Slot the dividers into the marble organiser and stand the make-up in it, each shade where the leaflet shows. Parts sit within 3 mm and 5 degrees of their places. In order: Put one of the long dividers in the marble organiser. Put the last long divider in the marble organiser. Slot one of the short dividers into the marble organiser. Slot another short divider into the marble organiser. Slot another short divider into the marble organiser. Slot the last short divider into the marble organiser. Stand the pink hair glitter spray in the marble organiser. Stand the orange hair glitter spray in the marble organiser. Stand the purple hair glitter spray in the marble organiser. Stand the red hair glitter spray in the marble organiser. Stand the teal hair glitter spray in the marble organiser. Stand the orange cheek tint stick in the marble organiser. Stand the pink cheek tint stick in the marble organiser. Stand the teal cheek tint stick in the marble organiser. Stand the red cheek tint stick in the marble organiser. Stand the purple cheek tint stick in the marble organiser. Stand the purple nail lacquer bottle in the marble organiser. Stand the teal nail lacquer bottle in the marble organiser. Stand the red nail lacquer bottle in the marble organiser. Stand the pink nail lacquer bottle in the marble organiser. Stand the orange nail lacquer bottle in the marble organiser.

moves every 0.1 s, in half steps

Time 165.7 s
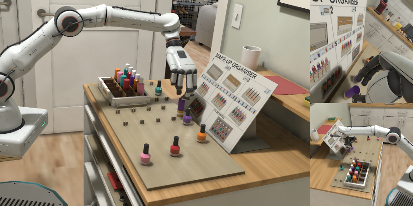C524 R542637595500600500544500410034t521539677i533594678m509594678r486557594l469556584e425571588

R497514500t500503500i500498500m500498500
R497528500t500505500i500495500m500495500
R499530498t500505500
R498522497t500505500i500495500m500495500
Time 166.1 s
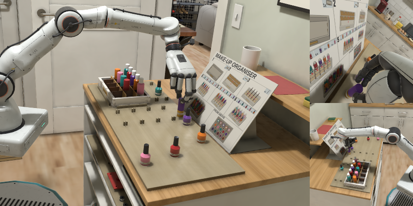C524 R542641595500600500544500410027t521543677i533590678m509590678r486557594l469556584e425572588

R498512497t500504500i500495500m500495500
R499504498t500499500i500495500m500495500
Rt501504499i500499500m500500499
Rt501510497i500499498m500499498r500501497l501500498
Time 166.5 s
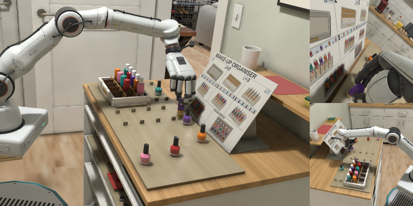C524 R542644595500600500544500410021t521543677i534586678m509586678r486557594l469556584e425572588

Rt502515496i499497498m500497498r500500496l501501496
R496494498500502500500i499495498m500495498r500500496
R498472497503504500500t501510497r499500496l501501496
R498444497506508501500i499494498m500494498r499500496l501501497
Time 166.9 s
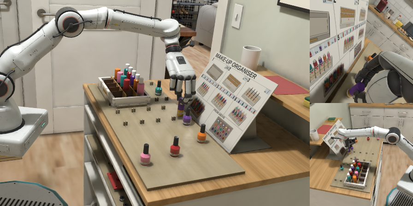C524 R542642595500600501543501409019t522547676i534588678m509588677r486557589l470557580e425572588

R492418499508514504500r500501496l500501497
R484406502512518506500r500501496l500501497
R472404507514522505500
R457406510512526506500r500501496l500501497
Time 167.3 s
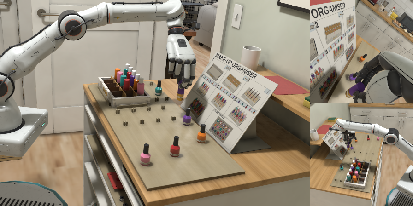C524 R538623596498600509530509405019t522547676i534587677m509587677r486558584l469559576e428575588

R438418521512528506500
R424438529509528505500t500511497r500501497l500501497
R411456532505528504500r499502498
R403474535500528503500
